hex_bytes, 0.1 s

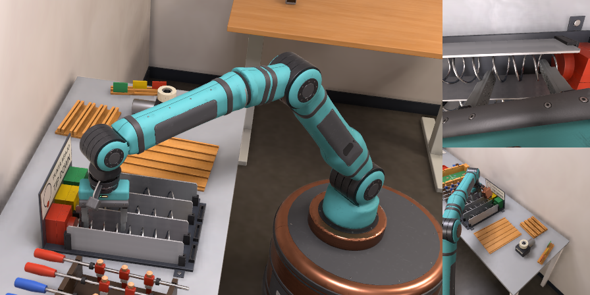R -174 1147 1268, 0 100 0, -100 0 -8, 75. Base. Camera 2013, 5 58 81, 100 -9 0

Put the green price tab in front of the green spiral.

7FF7FF7B1800800800528800800800
